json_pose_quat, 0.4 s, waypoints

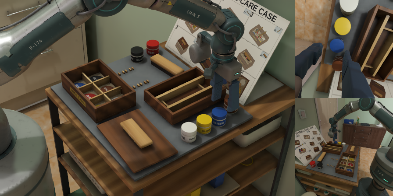R 299 -631 92, 1 0 -100, 77 63 0, 56. Base. Camera -856 -491 1035, 77 5 -64, 7 -100 0
{"arm": {"position": [0.299, -0.631, 0.092], "rotation": [0.003, 0.428, 0.904, 0.001], "gripper": 0.056}, "base": [0.000, 0.000, 0.000]}

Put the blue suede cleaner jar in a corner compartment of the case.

{"arm": {"position": [0.299, -0.633, 0.055]}}
